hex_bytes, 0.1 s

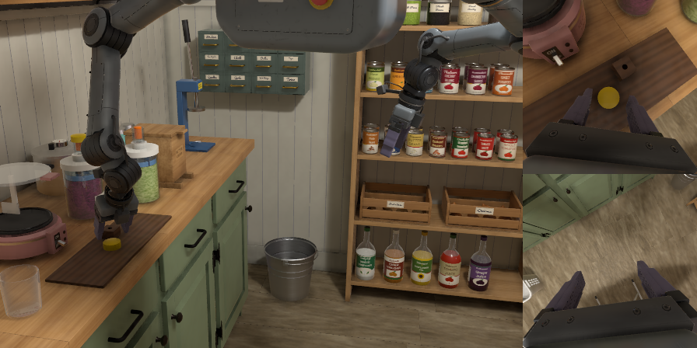R 351 415 1474, -26 96 12, 49 2 87, 94. L -390 595 1344, -30 86 42, 81 0 58, 61. Base. Camera 657, 0 31 95, 100 1 0

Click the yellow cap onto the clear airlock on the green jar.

8008008008008008000007F27F786C800800800591800800800
